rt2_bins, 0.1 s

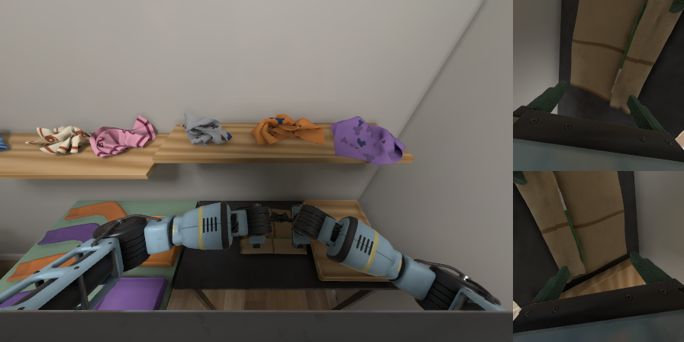R 448 -141 92, 44 -1 -90, 90 -3 44, 110. L 449 0 92, 44 2 -90, -90 0 -44, 110. Base. Head 0 42. Camera 110 0 680, 74 0 -67, 0 -100 0

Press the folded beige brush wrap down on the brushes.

0 127 128 128 128 115 128 0 127 128 129 128 115 128 0 128 128 128 128 128
